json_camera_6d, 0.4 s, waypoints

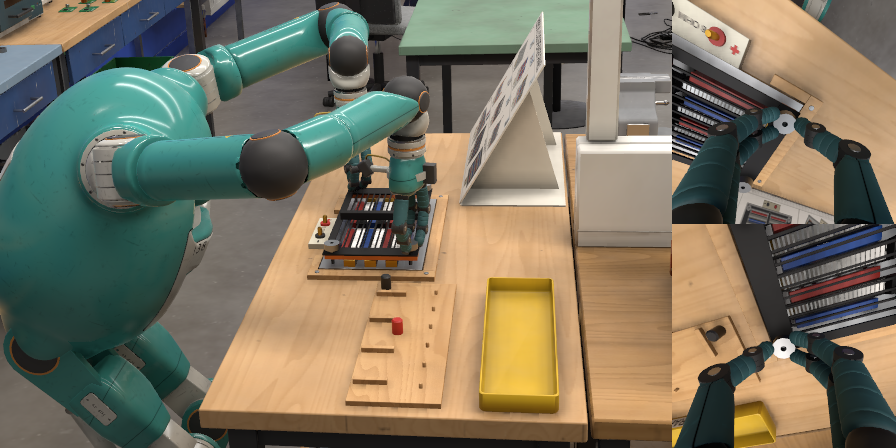R 119 25 1803, 6 92 39, 37 -38 85, 16, tips 0 -19 145, 12 14 146, -12 13 146. L 35 -81 2068, 6 92 39, -30 -36 88, 15, tips 0 20 145, 12 -12 146, -12 -13 146. Base. Camera 779, -6 -92 -39
{"right": {"position": [0.119, 0.025, 1.803], "rotation": [-0.927, -0.097, 0.363, 0.372, -0.380, 0.847], "gripper": 0.016, "thumb": [0.000, -0.019, 0.145], "index": [0.012, 0.014, 0.146], "middle": [-0.012, 0.013, 0.146]}, "left": {"position": [0.035, -0.081, 2.068], "rotation": [-0.951, 0.170, -0.257, -0.302, -0.357, 0.884], "gripper": 0.015, "thumb": [0.000, 0.020, 0.145], "index": [0.012, -0.012, 0.146], "middle": [-0.012, -0.013, 0.146]}, "base": [0.000, 0.000, 0.000]}

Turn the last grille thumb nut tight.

{"right": {"position": [0.119, 0.023, 1.802], "rotation": [-0.998, 0.062, -0.004, -0.028, -0.387, 0.922], "gripper": 0.025, "thumb": [0.000, -0.023, 0.145], "index": [0.012, 0.018, 0.146], "middle": [-0.012, 0.018, 0.147]}, "left": {"position": [0.035, -0.082, 2.067], "rotation": [-0.755, 0.294, -0.585, -0.653, -0.262, 0.711], "gripper": 0.024, "thumb": [0.000, 0.023, 0.145], "index": [0.012, -0.018, 0.146], "middle": [-0.012, -0.018, 0.146]}, "base": [-0.001, -0.001, 0.000]}
